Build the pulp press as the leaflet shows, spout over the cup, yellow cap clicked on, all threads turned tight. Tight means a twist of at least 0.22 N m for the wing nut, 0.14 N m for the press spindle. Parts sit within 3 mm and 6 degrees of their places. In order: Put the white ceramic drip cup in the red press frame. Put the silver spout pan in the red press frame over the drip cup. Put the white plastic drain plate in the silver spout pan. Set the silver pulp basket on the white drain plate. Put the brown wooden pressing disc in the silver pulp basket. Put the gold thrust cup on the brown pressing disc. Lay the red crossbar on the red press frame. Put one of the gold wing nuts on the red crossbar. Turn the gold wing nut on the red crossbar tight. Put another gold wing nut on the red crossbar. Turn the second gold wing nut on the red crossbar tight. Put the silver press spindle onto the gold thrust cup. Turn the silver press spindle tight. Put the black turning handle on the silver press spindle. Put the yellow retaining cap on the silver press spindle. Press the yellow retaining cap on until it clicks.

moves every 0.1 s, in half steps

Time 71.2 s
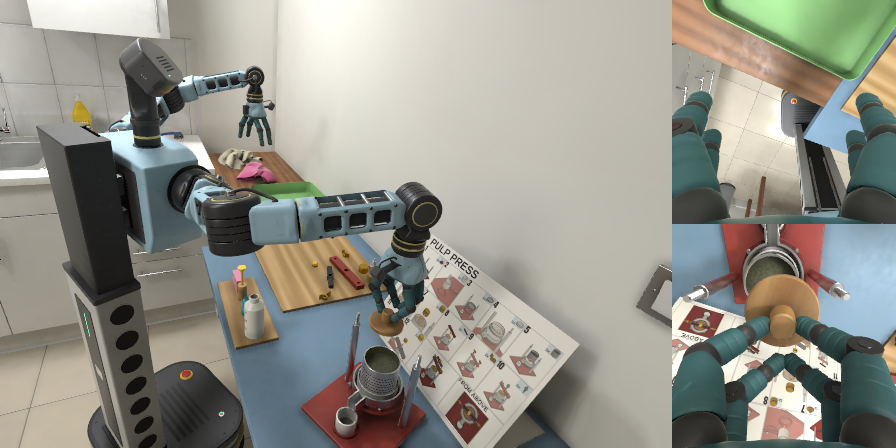C526 R540617396499600501429499570016t519483630i519515631m481506631r481495631e465570388 L432592607500600500575500434112t519566631i519434631m481434631r481566631e361558586

R500602460
R498592483
R496564493
R496536497
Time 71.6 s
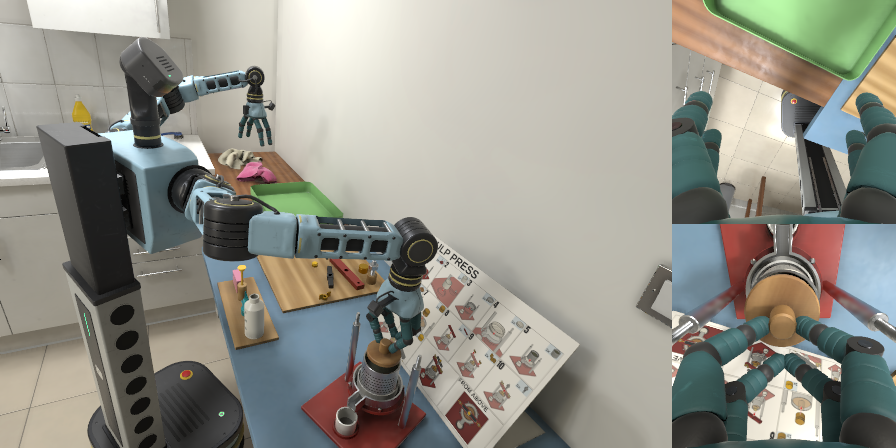C526 R540630393499600500429500570016t519483630i519515631m481506631r481495631e464572387 L432592607500600500575500434112t519566631i519434631m481434631r481566631e361558586

R496516497
hold
hold
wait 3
R496498502
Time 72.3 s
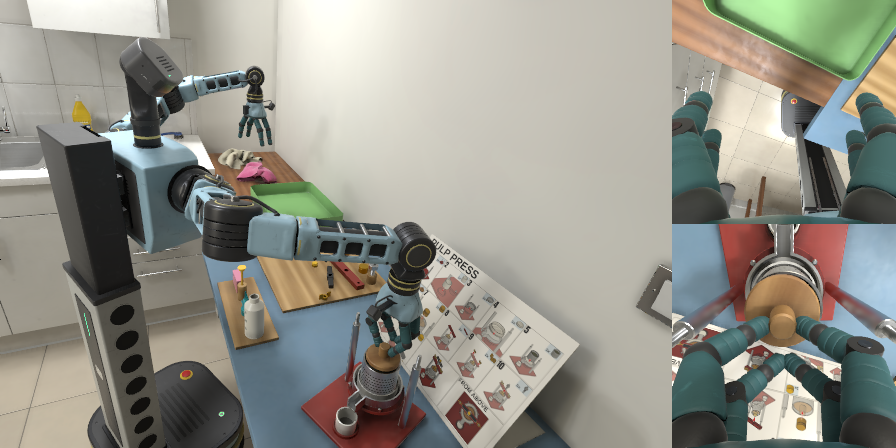C526 R540632393500600500429500570016t519483630i519515631m481506631r481495631e464572387 L432592607500600500575500434112t519566631i519434631m481434631r481566631e361558586

R496498504
hold
hold
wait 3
R498502501
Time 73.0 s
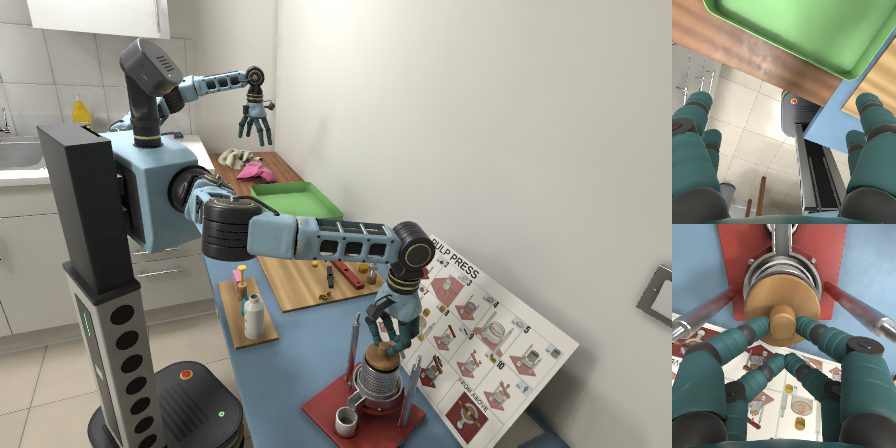C526 R540632393500600500429500570016t519483630i519515631m481506631r481495631e464572387 L432592607500600500575500434112t519566631i519434631m481434631r481566631e361558586

R498506501
R498510501
R498512501
R498514501
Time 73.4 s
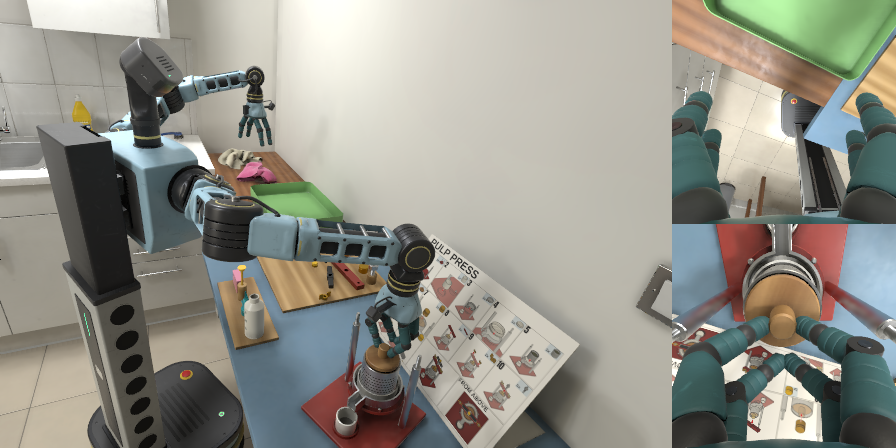C526 R540633393500600500429500570016t519483630i519515631m481506631r481495631e464572387 L432592607500600500575500434112t519566631i519434631m481434631r481566631e361558586

R498514501e502510499
R497514499
R497514499
R496514500
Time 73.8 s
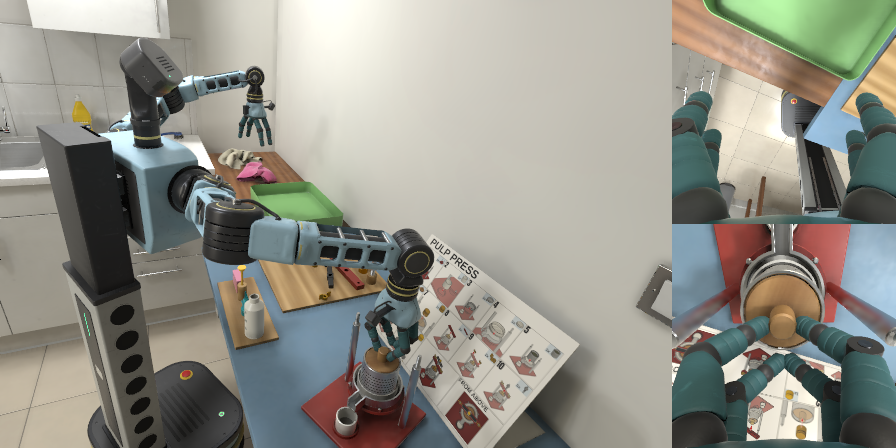C526 R540636393500600500429500570016t519483630i519515631m481506631r481495631e464573386 L432592607500600500575500434112t519566631i519434631m481434631r481566631e361558586

R496512502
R496512502
R497510499
hold
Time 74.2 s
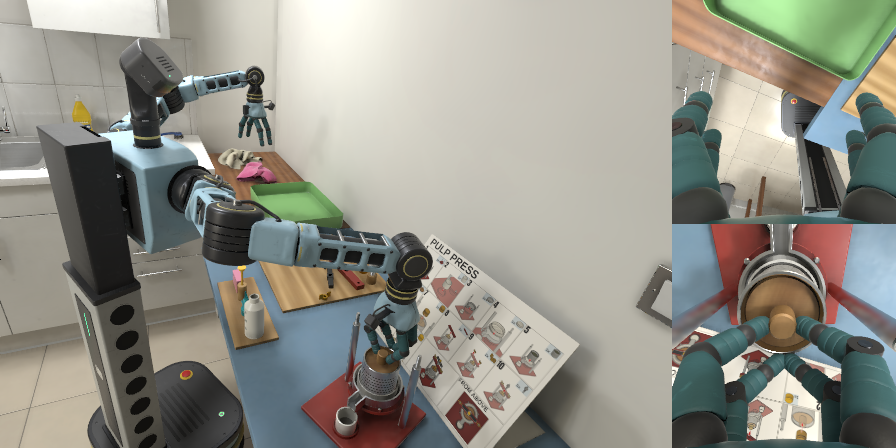C526 R540637393500600500429500570016t519483630i519515631m481505631r481495631e464574386 L432592607500600500575500434112t519566631i519434631m481434631r481566631e361558586

R497498499
hold
hold
hold
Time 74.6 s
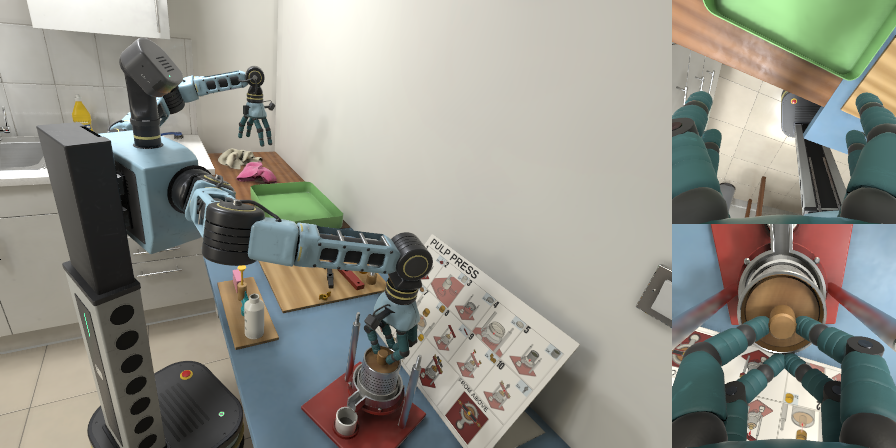C526 R540637393500600500429500570016t519483630i519515631m481505631r481495631e464574386 L432592607500600500575500434112t519566631i519434631m481434631r481566631e361558586

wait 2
Rt500506498i500491497m500490495r500510495
Rt500501500i500501500m500501500r500501500
Rt500498500i500502500m500502500r500498500
Rt500496500i500504500m500504500r500496500
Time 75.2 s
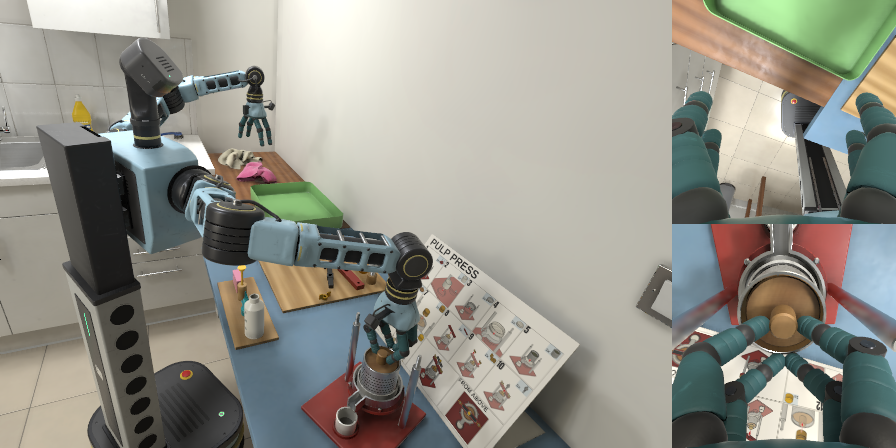C526 R540637393500600500429500570020t519481631i519518631m481508631r481493631e464574386 L432592607500600500575500434112t519566631i519434631m481434631r481566631e361558586

Rt500489500i500510500m500515500r500484500
Rt500487500i500513500m500520500r500479500
Rt500493500i500508500m500521499r500478499
Rt500500501i500503500m500511499r500485499
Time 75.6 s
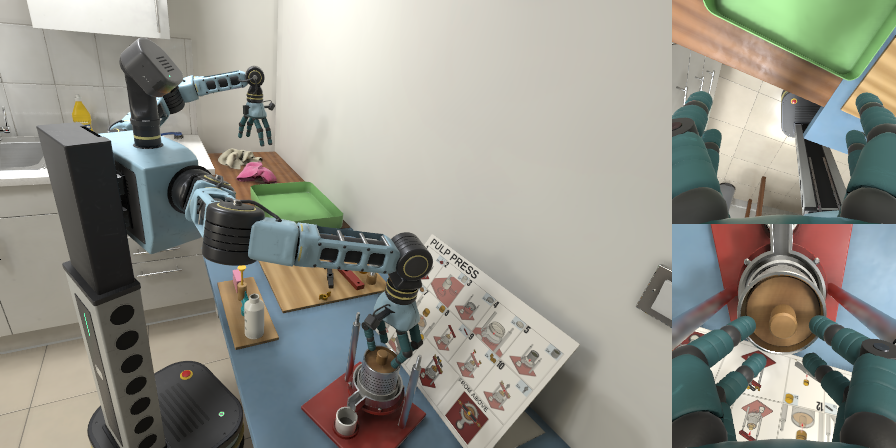C526 R540637393500600500429500570042t519470631i519528631m481527631r481473631e464574386 L432592607500600500575500434112t519566631i519434631m481434631r481566631e361558586

Rt500502500m500504500r500495500
Rr500501500
hold
Rm500499500
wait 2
R497482499
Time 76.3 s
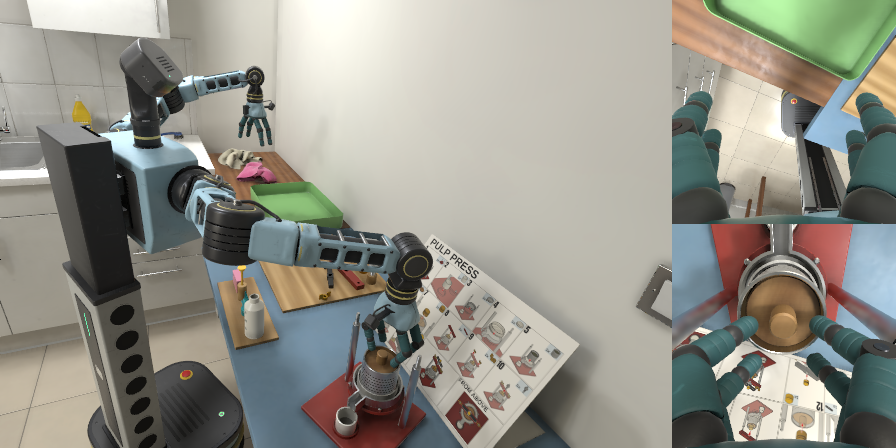C526 R540637393500600500429500570040t519472631i519528631m481528631r481472631e464574386 L432592607500600500575500434112t519566631i519434631m481434631r481566631e361558586

R497456499
R494428523500498500500
R489412564500494500500
R483420609500488500500
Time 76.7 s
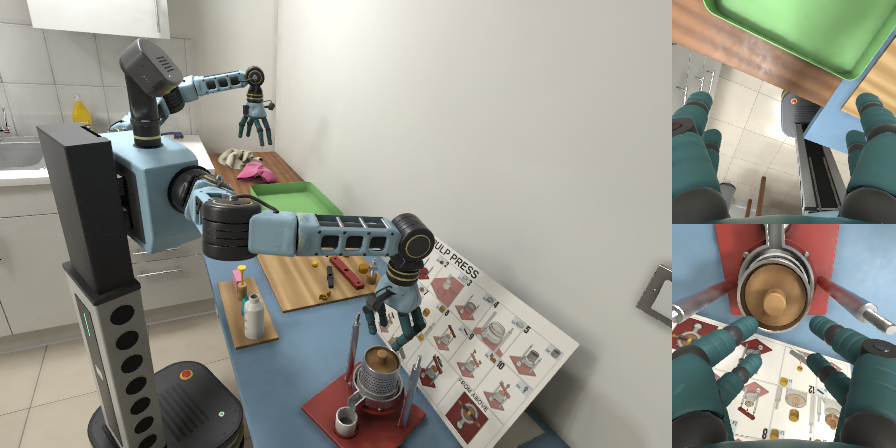C526 R540629396500600500428500570040t519472631i519528631m481528631r481472631e464572387 L432592607500600500575500434112t519566631i519434631m481434631r481566631e361558586

R479446645500484500500e515496508
R474470667500482500500e529506513
R472488677502480499500
R472496682503480501500
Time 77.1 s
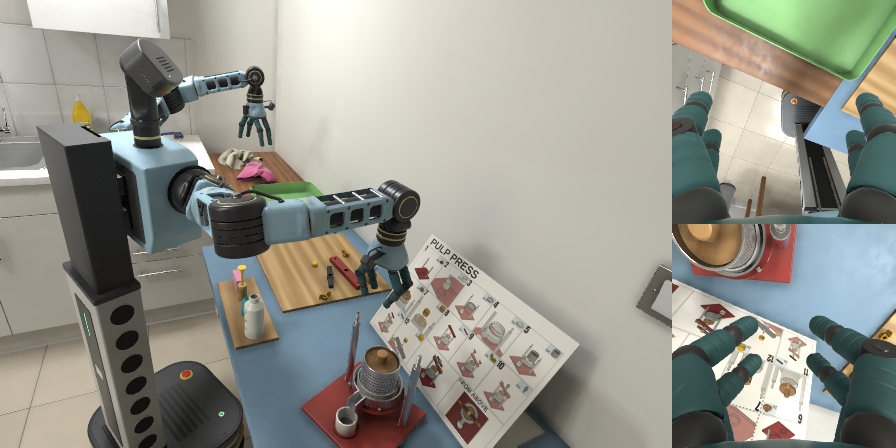C526 R536622423500600499422501562040t519472631i519528631m481528631r481472631e467571388 L432592607500600500575500434112t519566631i519434631m481434631r481566631e361558586

R470498682503480501500
R471500684503480501500
R471502684503480501500
R474506685503480501500
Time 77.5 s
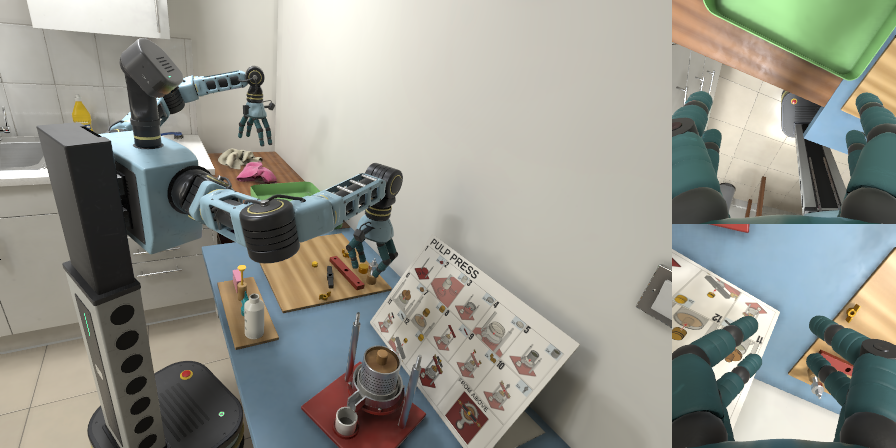C526 R532622451500600499416501554040t519472631i519528631m481528631r481472631e478576395 L432592607500600500575500434112t519566631i519434631m481434631r481566631e361558586

R480512684502480499500
R488522682502478499500
R496534681502478499500e597594635
R507548675503478501500e580588650
